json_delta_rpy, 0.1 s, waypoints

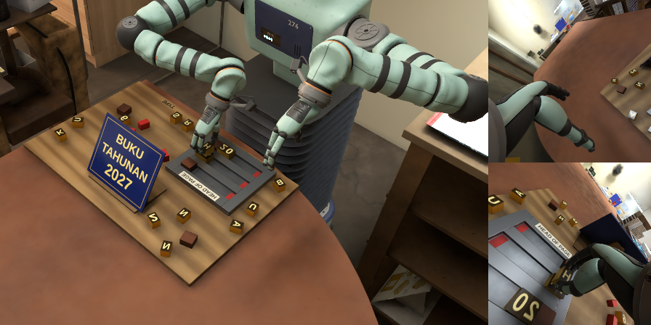R 390 -3 825, -10 0 -100, 99 -5 -10, 25, tips 13 21 104, 17 59 105, 3 59 105. L 485 279 1070, 0 0 -100, -100 0 0, 81, tips 13 10 103, 18 -89 104, 3 -90 105. Base. Camera 1137 648 1771, -58 -41 -71, -64 76 9

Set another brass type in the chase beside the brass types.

{"right": {"position": {"x": -1.4, "y": 25.0, "z": -10.0}, "rotation": {"roll": 0.2, "pitch": 0.2, "yaw": 1.7}, "grip": 0.13, "thumb": {"thumb_x": 1.0, "thumb_y": 13.6, "thumb_z": -3.6}, "index": {"index_x": 0.2, "index_y": -8.6, "index_z": -2.0}, "middle": {"middle_x": 0.2, "middle_y": -5.2, "middle_z": -1.4}}, "left": {"position": {"x": -0.1, "y": -1.1, "z": -0.1}, "rotation": {"roll": 0.0, "pitch": -0.1, "yaw": 0.0}}, "base": {"forward": 0.0, "left": 0.6, "turn_left": 0.0}}
